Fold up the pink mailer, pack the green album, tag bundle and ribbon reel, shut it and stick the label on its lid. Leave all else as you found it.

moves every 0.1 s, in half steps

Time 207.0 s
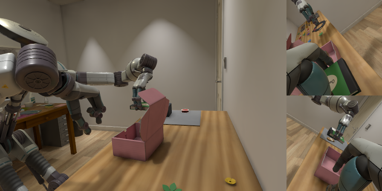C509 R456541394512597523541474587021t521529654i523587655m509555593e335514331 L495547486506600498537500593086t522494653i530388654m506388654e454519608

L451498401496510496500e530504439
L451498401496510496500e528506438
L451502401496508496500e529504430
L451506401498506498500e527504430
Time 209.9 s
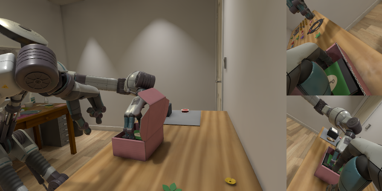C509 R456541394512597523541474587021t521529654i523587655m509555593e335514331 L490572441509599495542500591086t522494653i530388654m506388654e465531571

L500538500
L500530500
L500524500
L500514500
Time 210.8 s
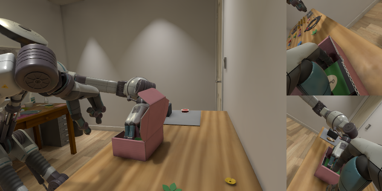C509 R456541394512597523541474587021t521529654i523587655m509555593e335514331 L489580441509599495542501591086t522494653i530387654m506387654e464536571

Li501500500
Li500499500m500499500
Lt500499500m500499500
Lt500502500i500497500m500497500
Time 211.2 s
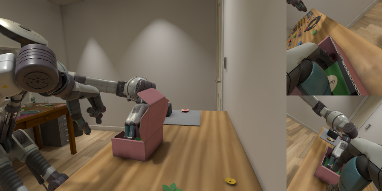C509 R456541394512597523541474587021t521529654i523587655m509555593e335514331 L490580441509599495542500591091t521497653i530386654m506386654e464536571

Lt500507500i500493500m500493500
Lt500510500i500492500m500491500
Lt500506500i500495500m500495500
Li500500501m500499500
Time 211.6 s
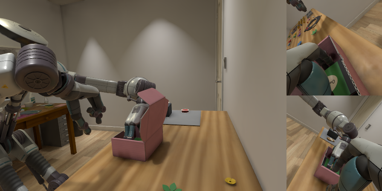C509 R456541394512597523541474587021t521529654i523587655m509555593e335514331 L489580441509599495542500591108t521506653i530378654m506378654e464536571

Lt500499500i500502500m500502500
Li500502500
L500498500
L500496500e502490502
L500496500
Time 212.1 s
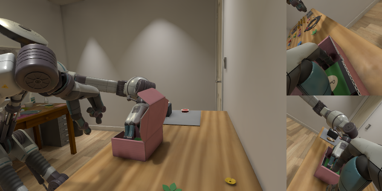C509 R456541394512597523541474587021t521529654i523587655m509555593e335514331 L489580441509599495542500591105t521505653i530380654m506379654e465535571

L500494500
L500492500
L500488500
L500480500
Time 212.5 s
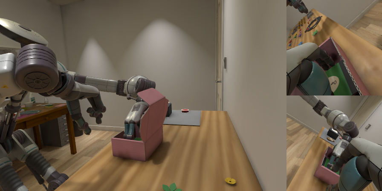C509 R456541394512597523541474587021t521529654i523587655m509555593e335514331 L490578441509599495542500591105t521505653i530380654m506379654e465534571

L500466500
L500452500
L500450500
L500466500
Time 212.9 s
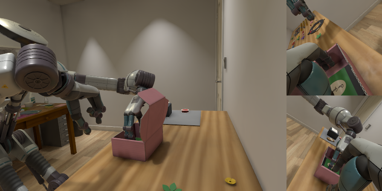C509 R456541394512597523541474587021t521529654i523587655m509555593e335514331 L490568441509599495542500591105t521505653i530380654m506379654e466530571

hold
hold
hold
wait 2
L500500502
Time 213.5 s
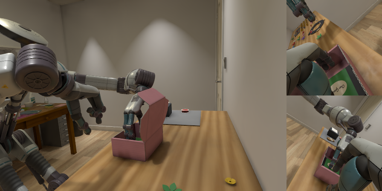C509 R456541394512597523541474587021t521529654i523587655m509555593e335514331 L490567441509599495542500591105t521505653i530380654m506379654e466530571

hold
L500500502
hold
hold
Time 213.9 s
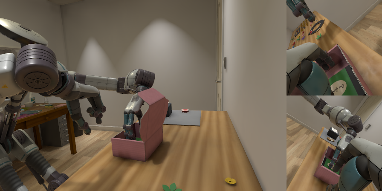C509 R456541394512597523541474587021t521529654i523587655m509555593e335514331 L489567442509599495542500591105t521505653i530380654m506379654e466530571

L487460511t500498500i500503500m500502500e503474510
L476422524t500495500i500506500m500505500e501460528
L473416550t500492500i500509500m500509500e495460550
L477440576t500490500i500510500m500510500
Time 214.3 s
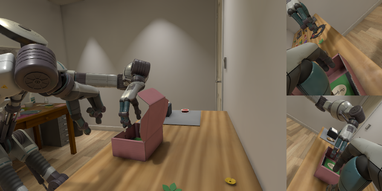C509 R456541394512597523541474587021t521529654i523587655m509555593e335514331 L485554449510599495542500591091t521498653i530387654m506386654e466523577

L489454591500496500500t500489500i500510500m500511500
L501466597500490502500t500489500i500510500m500511500
L517478598502482502500t500491500i500506500m500505500e469484591
L529484597502476502500t500497500i500505500m500505500e465482589
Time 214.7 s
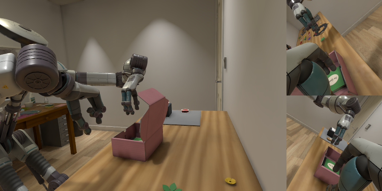C509 R456541394512597523541474587021t521529654i523587655m509555593e335514331 L486547470510599496533500594068t522486653i530398654m506397654e460520596

L537488596500472502500t500497500m500503500e462486585
L539492596500470500500t500495500i500505500e458490582
L541496594502468500500t500501500i500501500e456492578
L541494594502470500500t500498500i500501500m500501500e457488570
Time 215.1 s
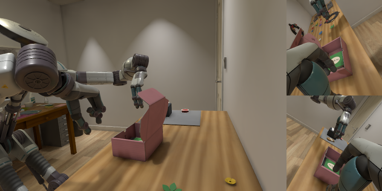C509 R456541394512597523541474587021t521529654i523587655m509555593e335514331 L494545490511599498511500599063t522484653i530402654m506400654e451518614

L541494594500470500500t500501500i500498500e455490566
L543494595500470500500e454488564
L543500593500472500500e456490556
L541508592500476500500e455494554
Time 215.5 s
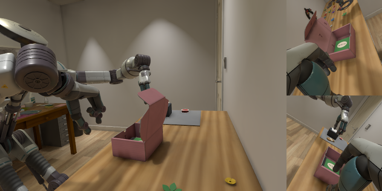C509 R456541394512597523541474587021t521529654i523587655m509555593e335514331 L503545511510599500490501599063t522484653i530400654m506400654e441515627

L537526590502484500500e457500548
L538538586502492500500e460504542
L536552582500496500500e464510535
L535550576e467508531
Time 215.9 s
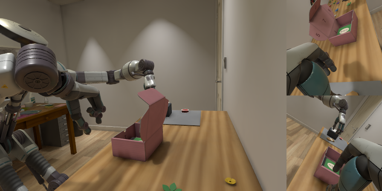C509 R456541394512597523541474587021t521529654i523587655m509555593e335514331 L510552527510599501484501599063t522484653i530400654m506400654e432516637

L520534546
L507510515
hold
hold
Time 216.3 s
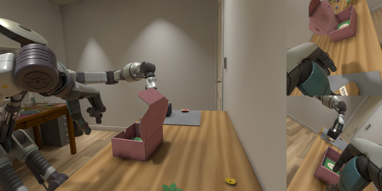C509 R456541394512597523541474587021t521529654i523587655m509555593e335514331 L513556533510599501484501599063t522484653i530400654m506400654e430517639

hold
hold
L500536500
L500570500
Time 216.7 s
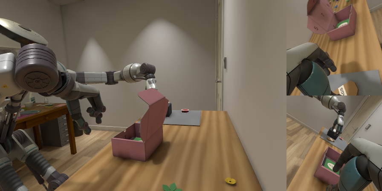C509 R456541394512597523541474587021t521529654i523587655m509555593e335514331 L513561533510599501484500599063t522484653i530400654m506400654e430517639

L500578500
L502562500
L500550500
L498542500
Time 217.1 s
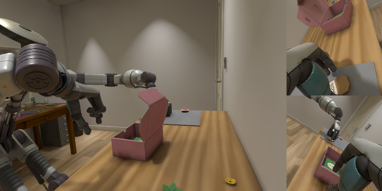C509 R456541394512597523541474587021t521529654i523587655m509555593e335514331 L513574533510599501484500599063t522484653i530400654m506400654e429522639

L498538500
L500536500e500500500
L502524500e500498500
hold
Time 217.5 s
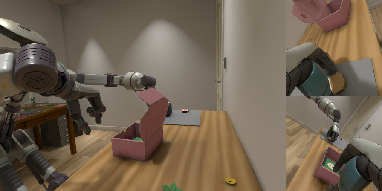C509 R456541394512597523541474587021t521529654i523587655m509555593e335514331 L513579533510599501484501599063t522484653i530400654m506400654e429523639

hold
hold
Lt500498500i500502500m500502500
Lt500495500i500505500m500505500
hold
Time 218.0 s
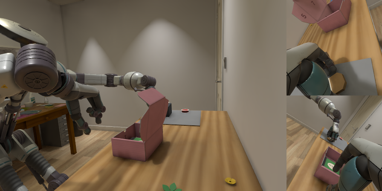C509 R456541394512597523541474587021t521529654i523587655m509555593e335514331 L513579533510599501484501599061t521483653i530401654m506404654e429523639

Lm500505500
Lt500495500m500505500
Lm500505500
Li500500501m500505500
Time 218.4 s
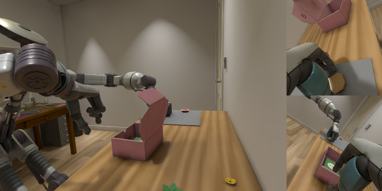C509 R456541394512597523541474587021t521529654i523587655m509555593e335514331 L513579533510599501484501599057t521483654i530401654m506409654e429523639

Lt500494500m500505500
Lm500505500
Lt500495500m500505500
Lt500499500i500501500m500501500
Lt500494499i500505499m500501499
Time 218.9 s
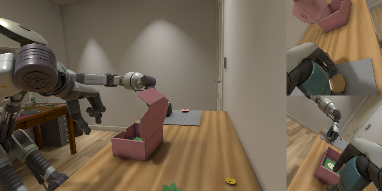C509 R456541394512597523541474587021t521529654i523587655m509555593e335514331 L513579533510599500484501599052t521479654i530401655m506413655e429523639

Lt501488498i500508499m500503499
Lt501484497i500510498m500504498
Lt501486498i500510499
Lt500487498i500509499m500508498
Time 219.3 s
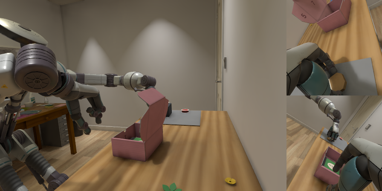C509 R456541394512597523541474587021t521529654i523587655m509555593e335514331 L513579533510599501484501599044t522475653i530409654m506412654e429523639

Lt500487498i500503500m500510498
Lm501511498
hold
L500502500
L500480500
L500448500
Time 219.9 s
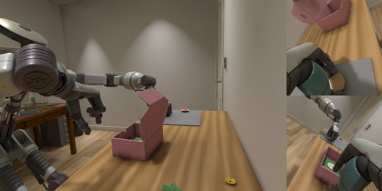C509 R456541394512597523541474587021t521529654i523587655m509555593e335514331 L513578533510599501484501599040t522473653i530410654m506414655e429522639

L500416500t499487498i500503500m500510498
L498402498i500505500m500511497
L493400485500502500500m500512496
R500500500 L485414466500506500500i500504499m501514495e522478482
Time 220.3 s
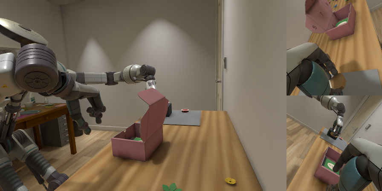C509 R456541394512597523541474587021t521529654i523587655m509555593e335514331 L512558532511599501484501599035t522470653i530414654m505414656e430518638

L472442439502512500500t499489498i500504499e531484473
L460470418502514500500e538494463
L455488407500516500500e540504458
L455490405498518500500t499493499i499500500m500512496e540502456
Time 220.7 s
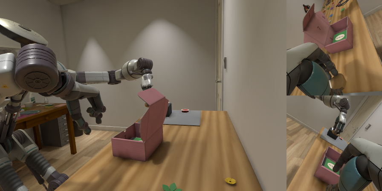C509 R456541394512597523541474587021t521529654i523587655m509555593e335514331 L505550516511599501494500600036t522470653i530415654m506414656e437517631

L455492407500518502500
L453492407500516502500
L453492407498516500500m501510496
L455494407498518500500
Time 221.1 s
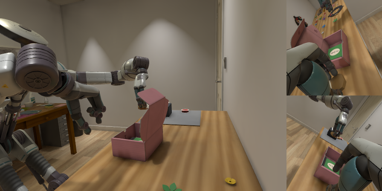C509 R456541394512597523541474587021t521529654i523587655m509555593e336514331 L496548498510599499505500600036t522471653i529415654m505415656e447518620

L455494407500518500500e542500436
L455492407500516500500e541496434
L453492405498516500500t498491498m501511496e539498429
L453496405498514500500
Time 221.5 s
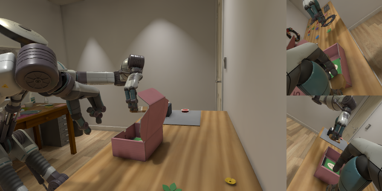C509 R456541394512597523541474587021t521529654i523587655m509555593e335514331 L485546475510599498519500598036t522471653i529415654m505415656e456518606

L455498407500510500500
L457502407500508500500
L457506405e530498421
L458508412e525494426
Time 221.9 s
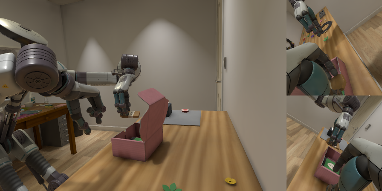C509 R456541394512597523541474587021t521529654i523587655m509555593e335514331 L475547455510599498525500597036t521472653i529415654m506415656e463518588

L473504445
Lt500489498i501502499m501512495
Lt500487498i501503499
L502500504
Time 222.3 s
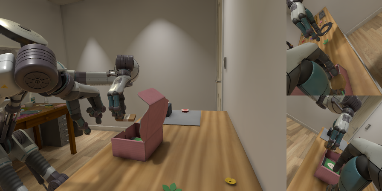C509 R456541394512597523541474587021t521529654i523587655m509555593e335514331 L472548448510599497525500597036t521472653i530416653m506415656e465518583

Li500502500m500513495
hold
L500500498
L500500498
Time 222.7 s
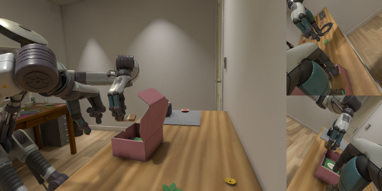C509 R456541394512597523541474587021t521529654i523587655m509555593e335514331 L472548448510599497525500597036t521471653i530415653m505415656e465518583

hold
hold
hold
L525514488
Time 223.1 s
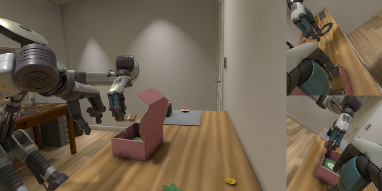C509 R456541394512597523541474587021t521529654i523587655m509555593e335514331 L473548447510599497525500597036t521471653i530415653m505415656e465518582

L550530477
L557540473
L550540477
L538540484e502514480
